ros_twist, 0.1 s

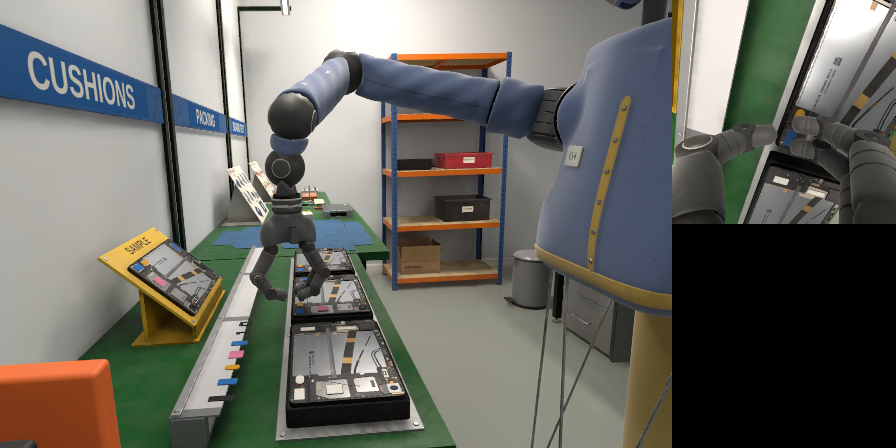R 730 -60 860, 0 1 -100, -96 -28 0, 16, tips 0 -20 158, 15 18 160, -15 18 160. Base. Camera 692 768 1163, -7 -98 -18, -100 7 -3

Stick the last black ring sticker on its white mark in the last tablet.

twist: {linear: {x: 0.104, y: 0.115, z: 0.019}, angular: {x: 0.00, y: 0.02, z: 1.65}}
gripper: {position: 0.018}
thumb: {thumb_x: 0.000, thumb_y: 0.000, thumb_z: 0.000}
index: {index_x: 0.000, index_y: 0.000, index_z: 0.000}
middle: {middle_x: 0.000, middle_y: 0.000, middle_z: 0.000}
cmd_vel: {linear: {x: 0.000, y: 0.000}, angular: {z: 0.00}}
